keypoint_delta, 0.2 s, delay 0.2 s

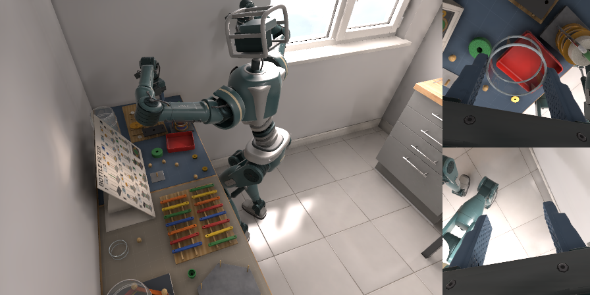R 101 639 1498, -17 98 -1, -8 0 100, 60. L -299 754 1079, 0 100 -1, 73 0 69, 63. Base. Camera 979, 1 69 72, 100 -2 0

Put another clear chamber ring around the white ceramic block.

R500500500 L570500536483500510516501494 B500500500
